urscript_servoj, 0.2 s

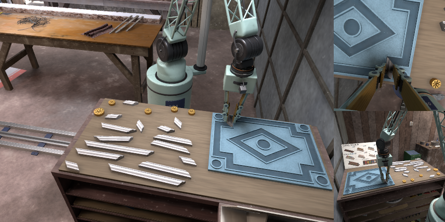R joints -15 19 131 0 31 41, 539 133 53, 0 0 -100, -44 -90 0, 24. Torso joints 24. Base. Camera 1277 -378 786, -74 21 -64, 26 96 1
servoj([-0.2563, 0.3239, 2.2847, -0.0029, 0.5352, 0.7188])
rq_move(220)
set_torso([0.024])
set_base([0.000, 0.000, 0.0000])

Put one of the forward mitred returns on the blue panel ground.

servoj([-0.2564, 0.3252, 2.2856, -0.0030, 0.5330, 0.7187])
rq_move(205)
